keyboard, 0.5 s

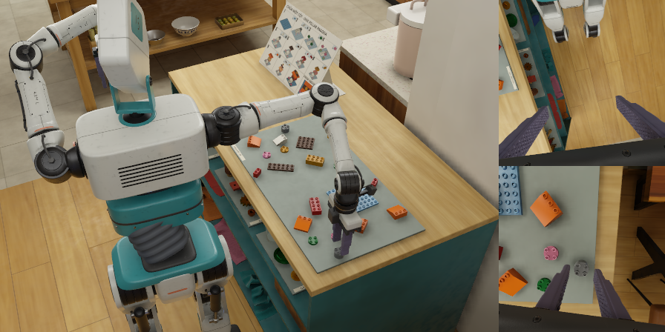R 237 1305 1094, 0 100 0, 31 0 -95, 45. L -441 994 1559, 0 100 0, -95 0 -32, 128. Base. Camera 2165, -2 67 75, 100 3 0

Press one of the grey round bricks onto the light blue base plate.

R> a1 f28 w1
